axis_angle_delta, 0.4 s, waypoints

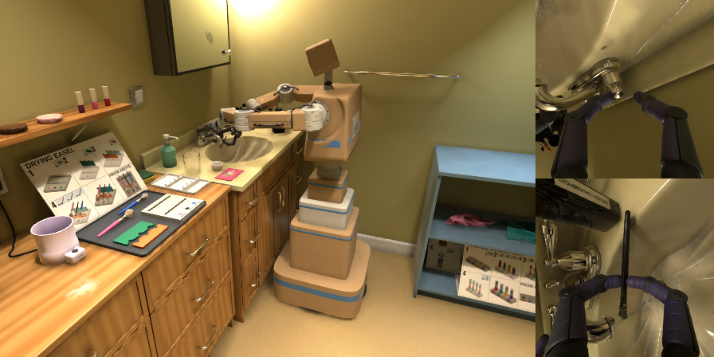R 666 -64 -7, 71 2 -70, -67 -27 -69, 3, tips 0 -10 130, 0 10 130. L 712 87 76, 82 -27 -50, 47 82 34, 27, tips 0 21 146, 0 -23 146. Base. Camera -332 1688 640, 34 -85 -41, -93 -37 -1

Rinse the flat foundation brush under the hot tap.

right position: -0.7 0.0 0.1; rotation: -0.43 0.82 0.37 0.1; gripper: 0.0; thumb: 0.0 0.7 -0.4; index: 0.0 -1.3 -0.9
left position: 1.8 2.2 0.0; rotation: 0.41 0.51 0.76 0.2; gripper: 1.7; thumb: 0.0 0.0 0.0; index: 0.0 0.7 -0.1
base: 0.0 0.0 0.0
